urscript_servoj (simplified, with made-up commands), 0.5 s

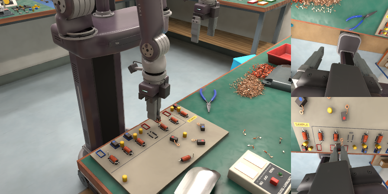R joints -9 30 32 108 -3 9 -1, 376 -142 56, 1 -1 -100, 23 -97 1, 11. L joints 7 0 19 136 0 25 -7, 288 216 202, -1 0 -100, 0 -100 0, 94. Torso joints 688. Base. Camera 819 -596 526, -61 58 -54, 69 72 -1
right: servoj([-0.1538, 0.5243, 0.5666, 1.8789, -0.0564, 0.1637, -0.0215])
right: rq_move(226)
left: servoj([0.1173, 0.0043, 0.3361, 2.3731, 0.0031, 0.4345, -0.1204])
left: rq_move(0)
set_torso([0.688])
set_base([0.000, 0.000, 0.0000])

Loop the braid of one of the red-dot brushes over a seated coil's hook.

right: servoj([-0.2435, 0.5261, 0.6058, 1.9054, -0.0063, 0.1002, 0.2528])
right: rq_move(255)
left: servoj([0.1186, 0.0046, 0.3364, 2.3729, 0.0055, 0.4336, -0.1239])
set_base([0.000, 0.000, 0.0001])
